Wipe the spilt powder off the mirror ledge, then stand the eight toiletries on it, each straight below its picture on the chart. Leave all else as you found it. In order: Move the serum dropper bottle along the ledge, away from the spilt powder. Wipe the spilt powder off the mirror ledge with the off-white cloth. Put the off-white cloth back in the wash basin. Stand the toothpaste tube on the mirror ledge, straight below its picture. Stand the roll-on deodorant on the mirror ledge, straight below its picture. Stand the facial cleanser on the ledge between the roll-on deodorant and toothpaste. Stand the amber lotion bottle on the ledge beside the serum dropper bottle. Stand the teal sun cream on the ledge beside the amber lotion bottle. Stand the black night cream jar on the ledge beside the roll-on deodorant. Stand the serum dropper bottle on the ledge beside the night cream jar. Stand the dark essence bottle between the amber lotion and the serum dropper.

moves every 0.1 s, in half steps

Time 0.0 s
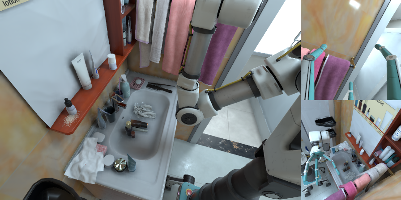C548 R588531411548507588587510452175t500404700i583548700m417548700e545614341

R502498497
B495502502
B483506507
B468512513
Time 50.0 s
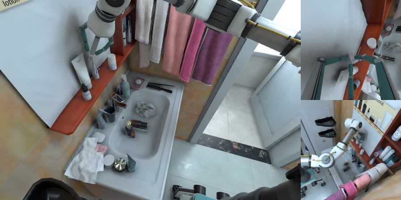C548 R447585385455584531573554459026t500481700i517510699m483510700e564544388

R493540502
R496526499500498500500
R500514497
hold
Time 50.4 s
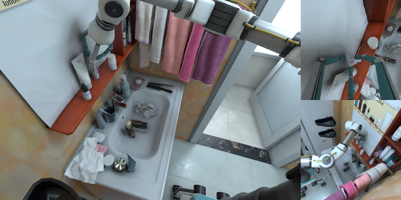C548 R446592386455584531575554461026t500481700i517510699m483510700e563546388

Rt500503500i498499500m503498500
Rt500506500i496498500m505497500
Ri496498500
Rt500506500i496498500m505497500
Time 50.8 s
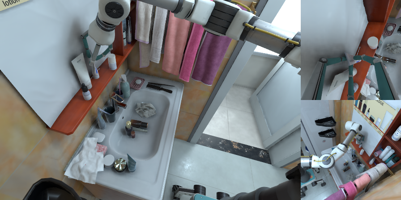C548 R446592386455584531575554461018t500485700i514508699m487508700e564546388

Rt500506500i496497500m505497500
Rt500506500i496497500m505497500
Rt500502500i500500499m501499500
Rt500504498i494497497m506497497
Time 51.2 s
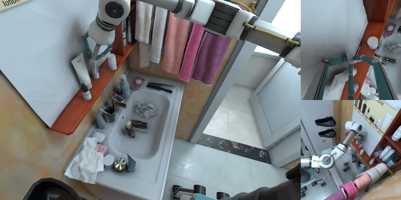C548 R446592386455584531575554461009t500491700i512507700m491505700e564546388

Rt500508496i488493495m510495495
Rt500510496i484490494m513494494
Rm511497496
Ri486490494
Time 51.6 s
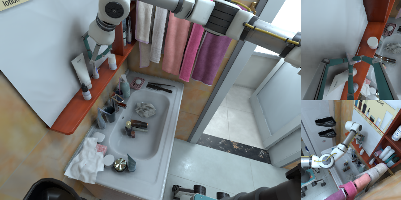C548 R446592386455584531575554461003t500494698i510507699m494502698e564546388

Ri487491495
Ri487490495m510498497
hold
hold
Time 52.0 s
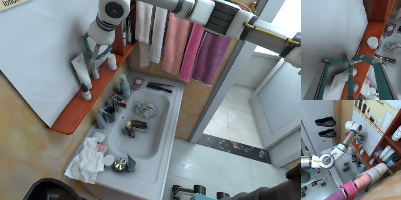C548 R446592386455584531575554461003t500494698i511507699m495503698e564546388

R507484498
R518470499
R548458503501502498500t500508497i486492495m510494496
R580454509501506496500
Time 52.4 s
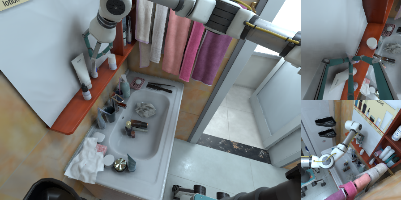C548 R448589386455584531575554461003t500494698i510507699m495502698e565545389

R609458523503512492500
R624464537503516490500
R620472556504520488500i488490494m511496496
R604480574503522485500
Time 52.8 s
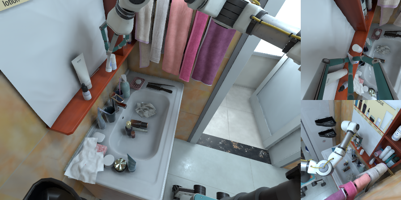C548 R466584392461585535574552457003t500494698i510507699m495502698e575543397

R566488596505524486500
R530494611505524486500
R493500614507522488500
R472506609505518489500
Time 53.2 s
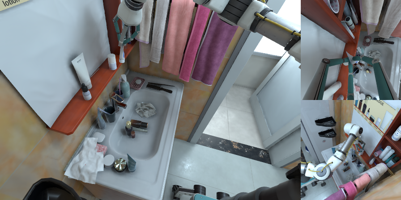C548 R474583408472587541572548449003t500494698i510507699m495502698e578541400

R471508590505512494500
R479510569
R491506543503504500500
hold
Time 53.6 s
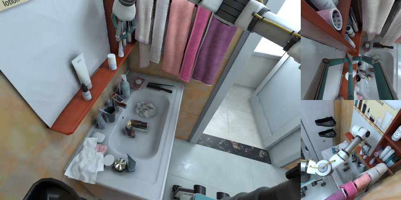C548 R470585421477587544570546446003t500494698i510507699m495502698e575540397

R501498506i488490494m511497496
hold
hold
hold
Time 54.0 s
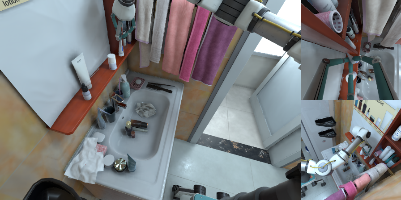C548 R470585423477587544570546446003t500494698i510507699m495502698e574540397

R484502501506500495500
R469506505512500491500
R464516506513500489500
R470522503510500493500
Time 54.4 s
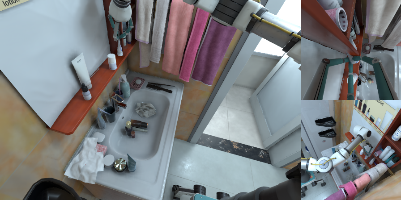C548 R467587424480586548572546447003t500494698i510507699m495502698e569540393

R484526501506500495500
R497526500
R501524498
R504522498i487489494m511498496
